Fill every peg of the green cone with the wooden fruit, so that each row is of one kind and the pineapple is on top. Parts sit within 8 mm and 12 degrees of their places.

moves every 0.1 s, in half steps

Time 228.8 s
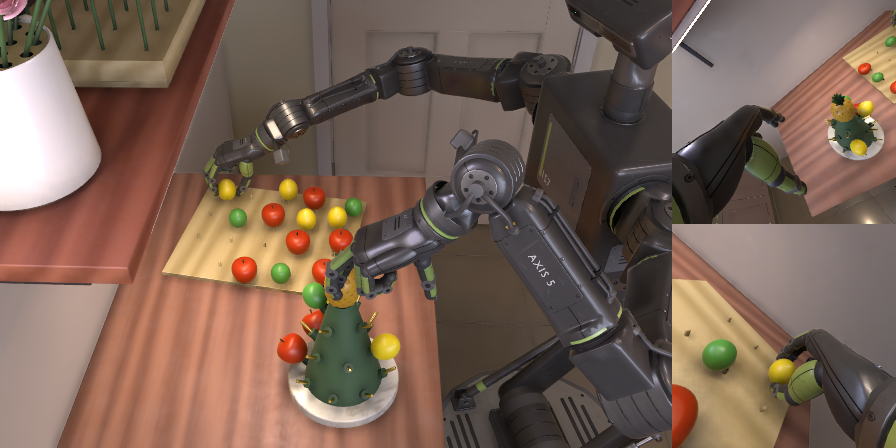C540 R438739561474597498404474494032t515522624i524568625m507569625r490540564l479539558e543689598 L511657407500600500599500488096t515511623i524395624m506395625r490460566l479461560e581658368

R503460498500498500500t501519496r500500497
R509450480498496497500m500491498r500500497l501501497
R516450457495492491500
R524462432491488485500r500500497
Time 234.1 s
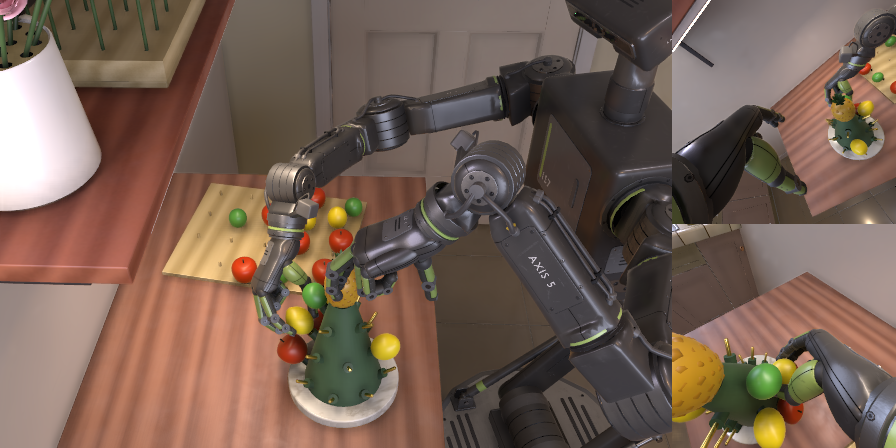C540 R482717446547580463418523448031t515523624i524567626m506569625r490543556l478542551e522685541 L511657407500600500599500488096t515511623i524395624m506395625r490460566l479461560e580658368

hold
hold
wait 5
R502496503t501510498i499494498m501495498
Rt500501500i500499500m500499500
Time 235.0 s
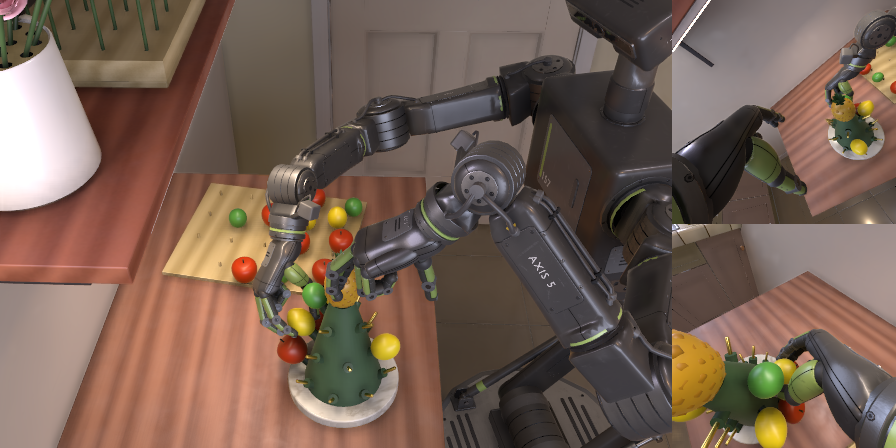C540 R482717446547580463418524448031t515522624i524567626m506569625r490543556l478542551e522685541 L511657407500600500599500488096t515511623i524395624m506395625r490460566l479461560e580658368

R500494504t500498500i500502500m500502500
Rt500497500i500504500m499504500
R499494503t500492500i500512500m500509500r500499502l500499501
R496492505t500490500i499513500m500511500r500498504l500499504
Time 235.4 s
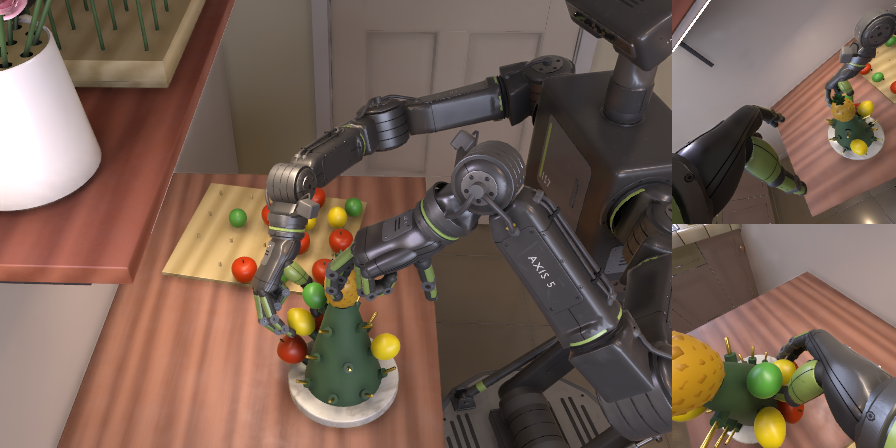C540 R482716446547580463418523448040t515518624i524573626m506574625r490543556l478541551e522685541 L511657407500600500599500488096t515511623i524395624m506395625r490460566l479461560e580658368

R488482507t500494500i499509500m501507500r500498507l500499503
R480474514t500498500i500503500l501499505
R469468526t500501500e498476497
R464470541500500504500i500499500r500500502l500500503e495474508
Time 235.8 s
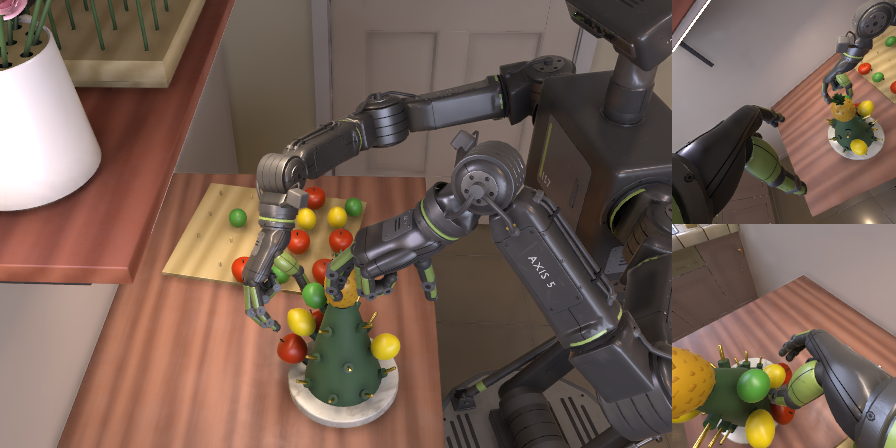C540 R477712449547580463418523448054t515512624i524581626m506581625r490541563l479540556e521682541 L511657407500600500599500488096t515511623i524395624m506395625r490460566l479461560e580658368

R465486563504502514500r500500502l500500502
R470504581504504523500l500500502
R474518593507504526500r500500502
R478524595508502528500
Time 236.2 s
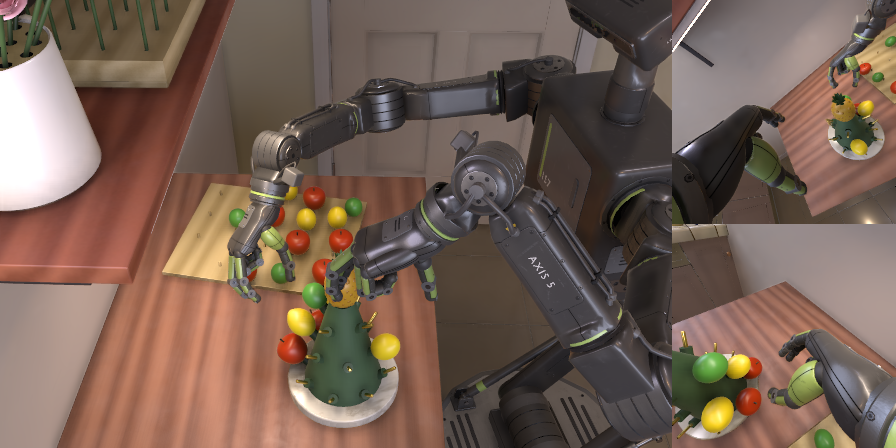C540 R469713465533587465414513450053t515513624i524581626m506581625r490541565l478540559e521682554 L511657407500600500599500488096t515511623i524395624m506395625r490460566l479461560e580658368

R481526593508500528500
R481528596508498525500l500499501e521514578
R481526596507494524500e523508573
R480524598507492524500
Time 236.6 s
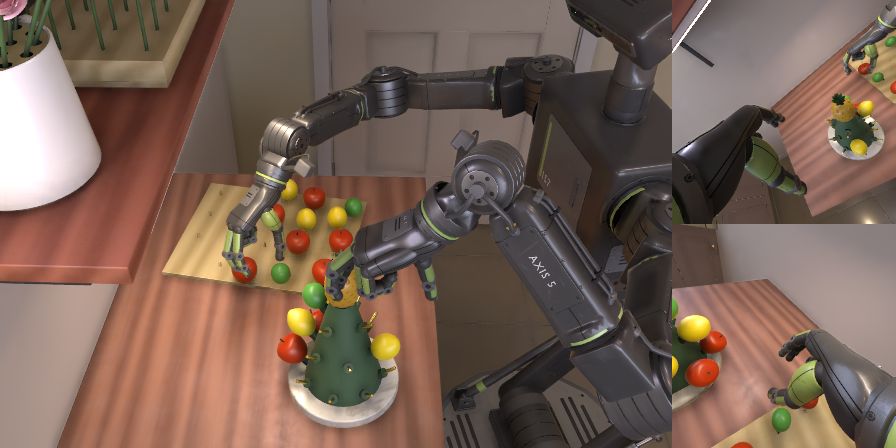C540 R463719485516594470414498449053t515513624i524581626m506581625r490541566l478539560e526685571 L511657407500600500599500488096t515511623i524395624m506395625r490460566l479461560e581658368

R480524598509490523500
R476522601510488524500l501500500
R475520599507486524500
R474518597507484524500
